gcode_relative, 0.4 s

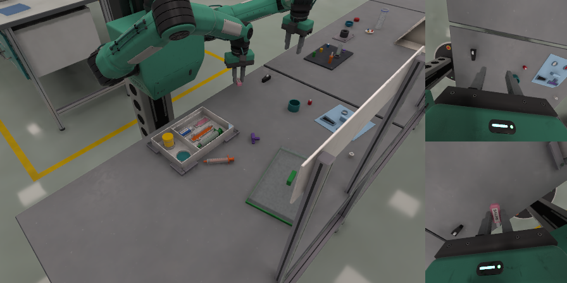R 328 180 82, 0 0 -100, -51 -86 0, 21. L 439 382 186, 0 0 -100, 100 1 0, 46. Base. Camera 1002 -592 749, -52 47 -71, 69 72 -3

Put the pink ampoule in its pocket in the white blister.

T1 G91 G1 X4.4 Y-45.5 Z5.7 A0.4 B0.1 C23.8 S17.9
T2 G91 G1 X0.0 Y-0.4 Z0.0
